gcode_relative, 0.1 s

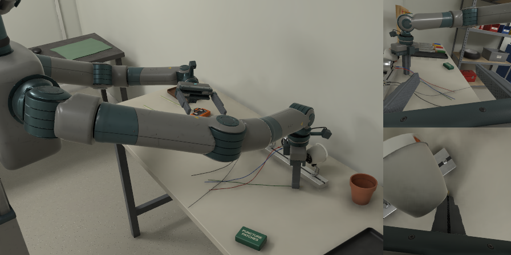R 739 -461 13, 0 0 -100, -76 -65 0, 2. L 639 -127 199, -34 -93 -14, -91 29 30, 128. Camera -169 -1181 912, 50 71 -50, 79 -61 -7

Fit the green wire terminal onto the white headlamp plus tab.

T1 G91 G1 X-0.7 Y0.2 Z6.7 A0.0 B0.0 C2.1 S0.2
T2 G91 G1 X0.0 Y-0.1 Z0.0
